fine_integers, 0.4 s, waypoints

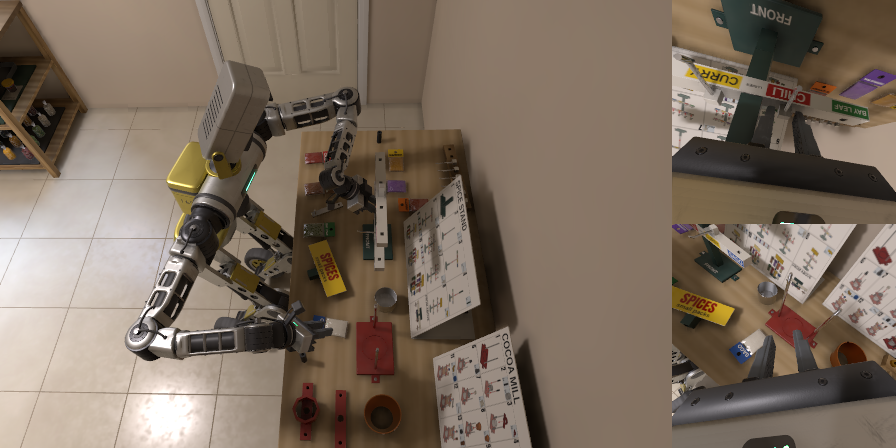R 445 -353 217, 55 52 -66, 83 -44 34, 26. L 482 106 147, 64 19 -74, -29 96 0, 26. Base. Camera 641 -757 1402, -18 51 -84, 96 28 -4
44527,-35295,21677,-22566,-15877,-12433,2612,48200,10631,14719,-3460,23860,1376,2573,0,0,0

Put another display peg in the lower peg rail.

44511,-35300,21685,-22566,-15877,-12435,2612,42395,10808,24015,-3544,23825,1395,2573,-1,1,4
